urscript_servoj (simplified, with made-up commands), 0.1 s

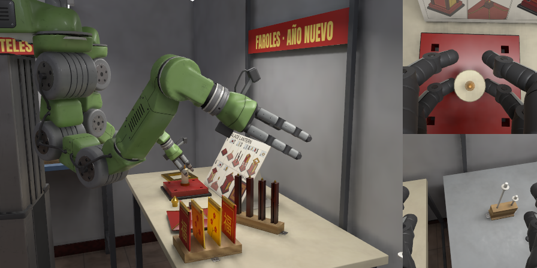R joints 46 -16 79 75 72 -107 95, 545 -449 438, 87 0 -50, 0 -100 1, 126, tips 18 -74 147, 18 74 147, -18 74 147, -18 -74 147. L joints 57 -9 52 54 52 -88 67, 457 577 108, 56 10 -82, 17 -99 0, 24, tips 18 20 147, 18 -20 147, -18 -22 147, -18 22 147. Torso joints 784. Base. Camera 267 -1170 576, 15 98 -17, 99 -15 -2
right: servoj([0.7966, -0.2785, 1.3736, 1.3092, 1.2573, -1.8589, 1.6534])
right: rq_move(0)
right: set_thumb([0.018, -0.074, 0.147])
right: set_index([0.018, 0.074, 0.147])
right: set_middle([-0.018, 0.074, 0.147])
right: set_ring([-0.018, -0.074, 0.147])
left: servoj([0.9894, -0.1498, 0.9162, 0.9458, 0.9036, -1.5410, 1.1699])
left: rq_move(206)
left: set_thumb([0.018, 0.020, 0.147])
left: set_index([0.018, -0.020, 0.147])
left: set_middle([-0.018, -0.022, 0.147])
left: set_ring([-0.018, 0.022, 0.147])
set_torso([0.784])
set_base([0.000, 0.000, 0.0000])

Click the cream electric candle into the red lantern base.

left: servoj([0.9901, -0.1489, 0.9076, 0.9432, 0.8996, -1.5283, 1.1595])
left: set_thumb([0.018, 0.021, 0.147])
left: set_index([0.018, -0.021, 0.147])
left: set_middle([-0.018, 0.008, 0.134])
left: set_ring([-0.018, -0.007, 0.134])
